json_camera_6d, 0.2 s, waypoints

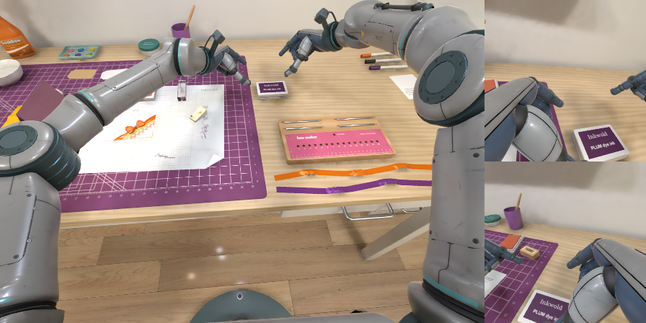R 124 -289 672, -61 50 61, -8 -81 58, 53, tips 15 -2 122, 15 96 121, 6 36 87, -9 31 78, -18 32 70. L 8 -267 684, 77 32 56, 9 81 -58, 53, tips 15 2 122, 15 -96 121, 6 -36 87, -9 -32 78, -19 -32 70. Camera 1229, 0 -59 -81
{"right": {"position": [0.124, -0.289, 0.672], "rotation": [-0.787, -0.304, -0.537, -0.082, -0.811, 0.580], "gripper": 0.053, "thumb": [0.015, -0.002, 0.122], "index": [0.015, 0.096, 0.121], "middle": [0.006, 0.036, 0.087], "ring": [-0.009, 0.031, 0.078], "little": [-0.018, 0.032, 0.070]}, "left": {"position": [0.008, -0.267, 0.684], "rotation": [0.635, -0.498, -0.590, 0.093, 0.808, -0.582], "gripper": 0.053, "thumb": [0.015, 0.002, 0.122], "index": [0.015, -0.096, 0.121], "middle": [0.006, -0.036, 0.087], "ring": [-0.009, -0.032, 0.078], "little": [-0.019, -0.032, 0.070]}}

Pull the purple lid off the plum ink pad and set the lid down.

{"right": {"position": [0.124, -0.278, 0.688], "rotation": [-0.787, -0.305, -0.537, -0.082, -0.811, 0.580], "gripper": 0.053, "thumb": [0.015, -0.002, 0.121], "index": [0.015, 0.097, 0.121], "middle": [0.006, 0.036, 0.087], "ring": [-0.009, 0.031, 0.077], "little": [-0.017, 0.032, 0.071]}, "left": {"position": [0.008, -0.256, 0.700], "rotation": [0.635, -0.498, -0.590, 0.093, 0.808, -0.582], "gripper": 0.053, "thumb": [0.015, 0.002, 0.121], "index": [0.015, -0.097, 0.121], "middle": [0.006, -0.036, 0.087], "ring": [-0.009, -0.032, 0.077], "little": [-0.017, -0.032, 0.070]}}
